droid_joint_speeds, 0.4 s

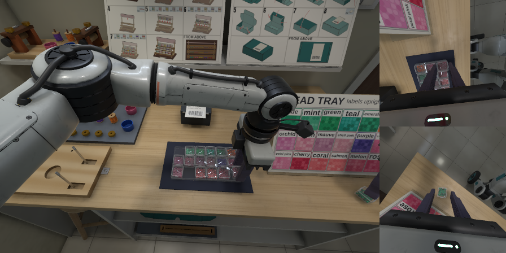R joints 116 84 -124 103 -91 96 -8, 332 -502 57, -22 -11 -97, -45 89 0, 50. L joints 95 -13 -100 75 98 -80 -5, 384 -142 52, 0 0 -100, -100 3 0, 38. Torso joints 272. Base. Camera 150 1 481, 69 1 -72, 1 -100 0

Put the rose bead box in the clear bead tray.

[-0.14, -0.04, -0.05, -0.04, -0.03, -0.19, 0.03, 0.61, -0.04, 0.04, -0.03, 0.00, -0.03, 0.03, -0.04, 0.75, 0.000, 0.000, 0.000, 0.000]
